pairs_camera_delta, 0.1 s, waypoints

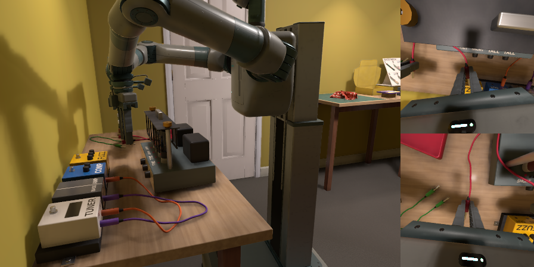R -312 8 1130, 3 97 26, 18 25 -95, 12. L -249 22 953, 3 97 26, 53 21 -82, 12. Base. Camera 377, -3 -96 -26

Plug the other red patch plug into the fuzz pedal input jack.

R: position x=+10 y=-9 z=-46 rotation rx=+0.3 ry=+2.1 rz=+0.6 grip=-12 | L: position x=+8 y=+20 z=-46 rotation rx=+0.1 ry=+6.4 rz=+1.7 grip=-12 | base forward=+0 left=+1 turn_left=+0.0
